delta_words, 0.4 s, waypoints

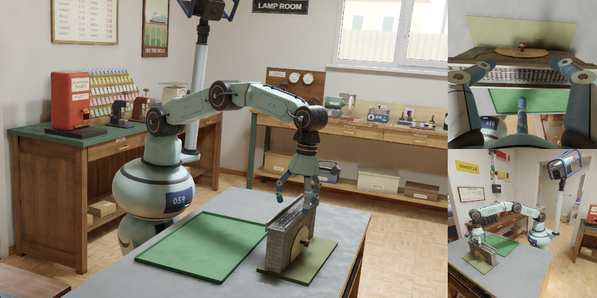R 251 445 1311, -3 100 -1, -81 -3 -59, 100, tips 0 -58 147, 50 29 147, -50 29 147. Base. Camera 615, 1 22 98, 100 -6 0

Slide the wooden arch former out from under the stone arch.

R left 3 up 35 away 38 tipnear 4 ccw 26 tipleft 5 close 1t500500500i500500500m500500500 B500500500
